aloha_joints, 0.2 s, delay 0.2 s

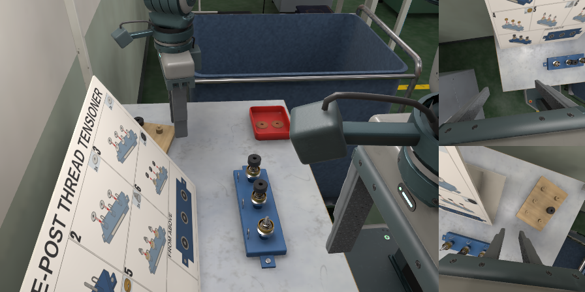R joints 98 18 -97 83 -81 86 -125, 664 -50 109, -1 1 -100, 14 -99 -1, 39. L joints -26 127 30 111 120 -77 36, 505 403 245, 0 0 -100, 0 -100 0, 128. Torso joints 668. Base. Camera 656 531 555, -10 -75 -66, -99 10 2
[-0.455, 2.211, 0.523, 1.944, 2.098, -1.352, 0.624, 1.00, 1.713, 0.314, -1.700, 1.441, -1.419, 1.497, -2.173, 0.31, 0.668, 0.000, 0.000, 0.000]

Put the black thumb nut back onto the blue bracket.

[-0.455, 2.211, 0.522, 1.943, 2.098, -1.352, 0.623, 1.00, 1.666, 0.362, -1.706, 1.182, -1.451, 1.506, -2.540, 0.31, 0.668, 0.000, 0.000, 0.000]
